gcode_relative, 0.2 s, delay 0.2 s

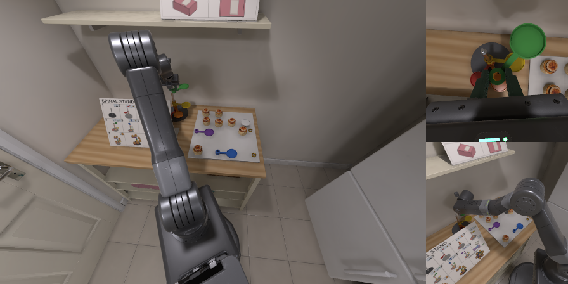R 783 -145 1095, 47 -17 -87, -34 -94 0, 28. Base. Head -24 50. Camera -97 -32 1578, 59 -26 -77, -41 -91 0

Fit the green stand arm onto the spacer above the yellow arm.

G91 G1 X18.0 Y1.5 Z-0.4 A-0.1 B-0.1 C1.3 S0.1
